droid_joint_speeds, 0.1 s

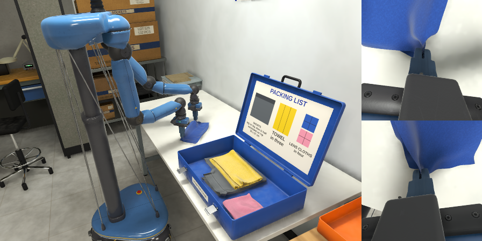R joints -18 -3 97 0 -94 -27, 403 -113 51, 0 0 -100, 71 -71 0, 2. L joints -15 30 52 0 -82 -120, 584 75 51, 1 -1 -100, -70 71 -1, 2. Torso joints 787. Base. Camera -82 -1482 850, 30 85 -43, 93 -36 -7

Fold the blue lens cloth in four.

[0.03, 0.01, 0.06, 0.00, -0.06, -0.03, 1.00, -0.01, 0.01, 0.04, 0.00, -0.05, 0.01, 0.96, 0.000, 0.000, 0.000, 0.00]
